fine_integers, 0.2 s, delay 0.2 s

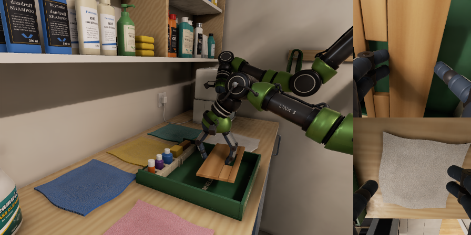R 617 -251 152, 0 0 -100, 8 -100 0, 91, tips 0 -55 146, 12 53 147, -12 53 147. L 526 95 86, -7 -1 -100, 100 5 -7, 57, tips 0 37 145, 12 -37 146, -12 -37 146. Base. Camera 371 696 386, 43 -86 -27, -89 -45 2
61719,-25137,15167,31375,1221,-61,9109,0,-5484,14577,1151,5336,14686,-1151,5335,14686,52625,9532,8627,-21339,-22461,843,5669,0,3715,14515,1151,-3665,14648,-1151,-3663,14644,0,0,0

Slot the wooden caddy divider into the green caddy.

61260,-21669,17729,31380,860,-79,5777,0,-3696,14573,1151,3454,14678,-1152,3454,14678,52678,9425,10455,-18183,-23905,2661,4179,0,2102,14232,1152,-2391,14451,-1152,-2391,14446,-1,0,0
